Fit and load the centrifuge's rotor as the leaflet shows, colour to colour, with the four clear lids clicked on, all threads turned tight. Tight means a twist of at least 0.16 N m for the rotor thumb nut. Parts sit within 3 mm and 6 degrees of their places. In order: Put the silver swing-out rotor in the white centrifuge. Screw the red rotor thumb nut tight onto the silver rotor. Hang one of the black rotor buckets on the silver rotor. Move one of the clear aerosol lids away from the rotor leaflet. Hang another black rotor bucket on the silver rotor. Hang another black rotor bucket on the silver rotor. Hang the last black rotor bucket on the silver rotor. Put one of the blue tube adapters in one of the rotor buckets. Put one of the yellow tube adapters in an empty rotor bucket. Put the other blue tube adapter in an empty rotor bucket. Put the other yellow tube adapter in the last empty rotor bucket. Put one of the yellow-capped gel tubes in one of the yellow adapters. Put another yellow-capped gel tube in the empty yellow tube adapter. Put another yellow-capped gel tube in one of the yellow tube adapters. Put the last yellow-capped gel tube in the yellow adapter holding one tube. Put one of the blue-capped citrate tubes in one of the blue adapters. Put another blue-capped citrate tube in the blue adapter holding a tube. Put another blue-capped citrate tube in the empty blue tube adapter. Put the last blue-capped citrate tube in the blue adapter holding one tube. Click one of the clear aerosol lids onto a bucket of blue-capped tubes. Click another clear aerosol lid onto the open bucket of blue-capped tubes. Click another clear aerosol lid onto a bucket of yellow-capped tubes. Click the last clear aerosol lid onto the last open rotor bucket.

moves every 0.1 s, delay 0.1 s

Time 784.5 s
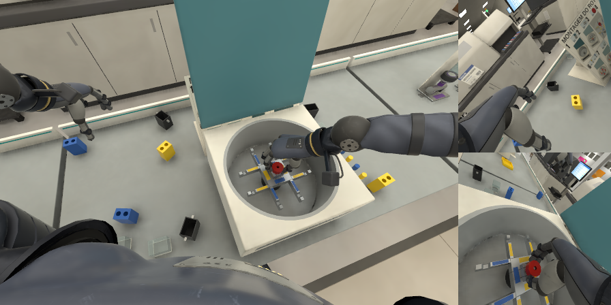C559 R535628314499600499407500537025t512527624i524565624m507568625r490543556l478542551e621542275 L415598334499600500494500400086t515504625i524403625m506403626r490460566l478461560e364546246

R501498502t507516496i498494499m499489496 L500500501t500499500i500504501m500502500
Rt503507499i499497500m499495499 L503503510500502500500t500490500i500513501m500510500
R501499502t500499500i500501500m500501500 L506506522500505500500t500490499i500512500m500511499
R501499502t500498500i500502500m500502500 L508510534500508500500t499491500i500503500m500510500
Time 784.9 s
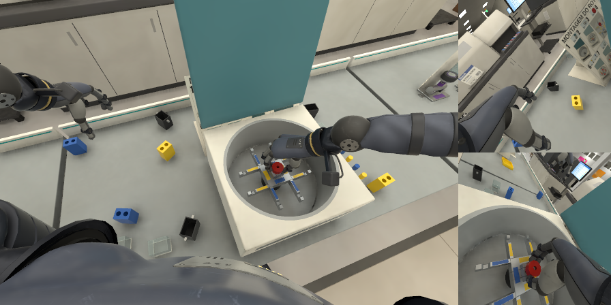C558 R535628314499600500407500537026t512526624i524566625m507568626r490543556l478542551e621542275 L415599336499600500492500400079t516501625i524409626m506406626r490460566l478461560e364546248

R501497502t500497499i500503499m500503499 L511513543500511500500t499497500i500502500m500505500
R501490502500501499500t500496500i500504500m500503500 L512517546500514500500t500498500m500501500
R502482501500502500500t501493500i500507500m500506500r500500503l501498502 L513519545500516500500t501486499i499509499m500505499r500500498l501500499
R509477500500506500500t502495501i499508501r500499504l500499502 L513521543501517500500t500498500i500501500m500501500r500500501l501500500
